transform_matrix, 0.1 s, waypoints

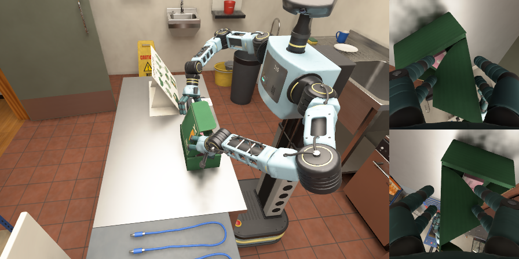R 434 -112 156, 14 60 -79, -93 -20 -31, 60, tips 19 -38 131, 19 38 131, -19 38 131, -19 -38 131. L 421 123 140, 22 -60 -77, 88 -23 42, 59, tips 18 38 131, 19 -37 131, -19 -38 131, -19 42 131. Base. Camera 541 775 834, -11 -74 -66, -99 13 2
right matrix: 0.341 -0.930 0.135 0.434 -0.779 -0.199 0.595 -0.112 -0.527 -0.308 -0.792 0.156; gripper: 0.060; thumb: 0.019 -0.038 0.131; index: 0.019 0.038 0.131; middle: -0.019 0.038 0.131; ring: -0.019 -0.038 0.131
left matrix: 0.428 0.878 0.216 0.421 0.767 -0.226 -0.601 0.123 -0.478 0.423 -0.770 0.140; gripper: 0.059; thumb: 0.018 0.038 0.131; index: 0.019 -0.037 0.131; middle: -0.019 -0.038 0.131; ring: -0.019 0.042 0.131
base: 0.000 0.000 0.000

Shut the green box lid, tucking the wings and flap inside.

right matrix: 0.478 -0.846 0.236 0.410 -0.763 -0.267 0.589 -0.118 -0.435 -0.462 -0.773 0.127
left matrix: 0.486 0.844 0.227 0.410 0.757 -0.276 -0.593 0.126 -0.438 0.459 -0.773 0.126; ring: -0.019 0.035 0.131
base: 0.000 0.001 -0.001
